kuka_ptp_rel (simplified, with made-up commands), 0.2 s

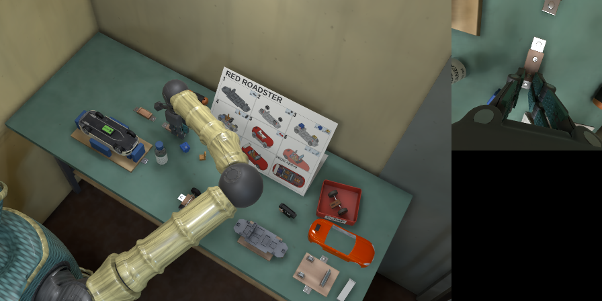R joints 114 31 59 98 109 69 -27, 769 -95 792, 0 1 -100, 100 -8 0, 18. Torso joints 460. Camera -39 -687 2355, 45 22 -87, 47 -88 1

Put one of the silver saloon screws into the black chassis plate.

PTP_REL {A1 0.12, A2 -0.02, A3 0.10, A4 0.01, A5 0.13, A6 0.10, A7 0.03}
GRIP(9.3)
